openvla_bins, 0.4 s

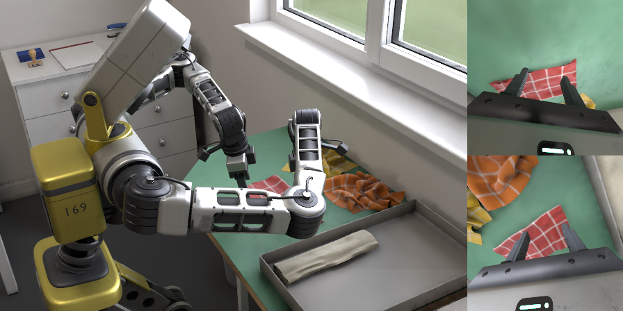R 190 93 1413, 8 83 55, 6 54 -84, 64. L 31 78 1471, 21 78 59, 3 -61 79, 65. Base. Camera 875, -5 -86 -50

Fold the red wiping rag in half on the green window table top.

129 120 169 119 92 120 163 146 144 121 112 88 110 161 128 128 128
